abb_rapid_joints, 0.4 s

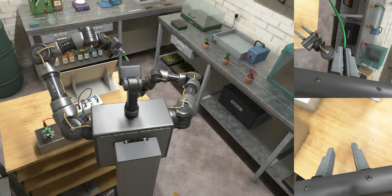R joints 80 36 -86 112 -57 -18 101, 545 -93 114, 32 48 -82, 84 -55 0, 36. L joints 125 23 -84 102 -56 12 24, 534 -26 491, 38 -64 -67, 14 -67 73, 4. Torso joints 797. Base. Camera -623 134 1257, 69 -20 -69, -21 -97 7
T_ROB_R: MoveAbsJ [79.6,35.7,-85.7,112.0,-56.6,-18.0,100.9], vmax, fine, tool0;
T_ROB_R: g_MoveTo 35.6;
T_ROB_L: MoveAbsJ [125.0,22.5,-84.5,101.5,-56.2,12.1,24.3], vmax, fine, tool0;
T_ROB_L: g_MoveTo 4.1;
Set_torso [797.3];
Set_base [0.0,0.0,0.0];

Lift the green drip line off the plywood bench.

T_ROB_L: MoveAbsJ [124.0,25.3,-85.2,99.9,-56.3,13.9,20.0], vmax, fine, tool0;
T_ROB_L: g_MoveTo 0.1;
